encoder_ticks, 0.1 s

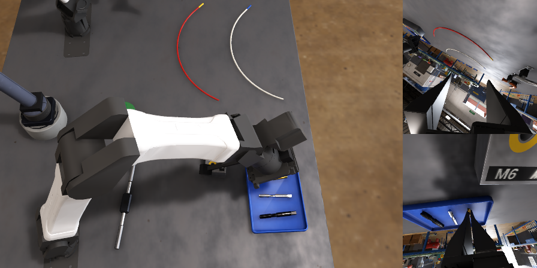R joints 13 28 96 29 95 9, 506 -202 18, 47 2 -88, -6 100 -1, 4. L joints -41 -22 133 46 37 -36, 303 351 124, 70 -45 -55, 29 89 -36, 75. Camera 341 -490 828, 4 45 -89, 100 -9 0
2201,2363,3136,2375,3130,2147,4,1582,1801,3556,2572,2466,1635,75

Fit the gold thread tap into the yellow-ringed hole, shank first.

2201,2363,3129,2385,3130,2147,0,1582,1801,3556,2572,2466,1635,75
